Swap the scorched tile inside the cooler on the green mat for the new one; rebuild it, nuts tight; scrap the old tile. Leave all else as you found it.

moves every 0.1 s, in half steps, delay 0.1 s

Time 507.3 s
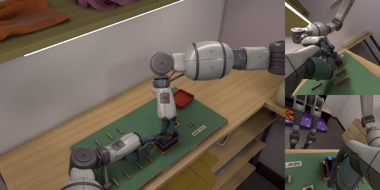C538 R519677426500600501500501400000t524544632i527571635m509554589e625618452 L496687405547579539439561449000t544404617i540364649m507450580e475648266

Rm500500496
Rm500500496
Li498524507
R499502504500502500500m500500496
R501500504500520500500
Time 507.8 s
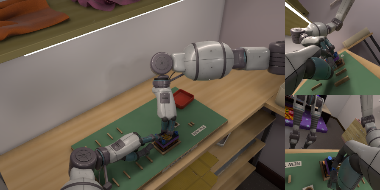C538 R519677426500600501500501400000t524544632i527571635m509554583e625618452 L496687405547579539439561449000t544404617i540364649m507450580e475648266

R501500504500540500500e542500508 Li498523506
R501502506500552500500i504483490m500502498 Li498522506
R501502506500554500500
R499502506500556500500
R499502506500552502500
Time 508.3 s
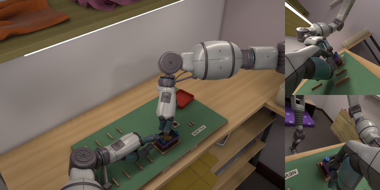C538 R520677426500600501469501405000t522544632i527571635m509556579e634619453 L496687405547579539439561449000t544404617i540364650m507450580e475648266

R499502506500536502500
Li498522505
Li498521505
hold
Li499522505
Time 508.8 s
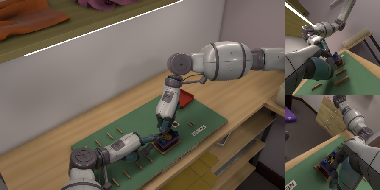C538 R520677426500600501447501415000t521544632i527571635m509556578e642620454 L496687405547579539439561449000t544404617i540364650m507450580e475648266

R499502506500512500500t507515493
R499502506500532500500e529494502
R499500506500548500500
R501500506500554500500
R503502506498556502500 Li498522506
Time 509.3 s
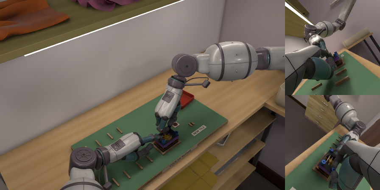C538 R520677427500600501430501429000t521544632i527571635m509556578e646619454 L496687405547579539439561449000t544404617i540364649m507450580e475648267

R503502506498556502500
R503502504500544502500
R503502504500524500500 Li498523506
hold
Rt509515493
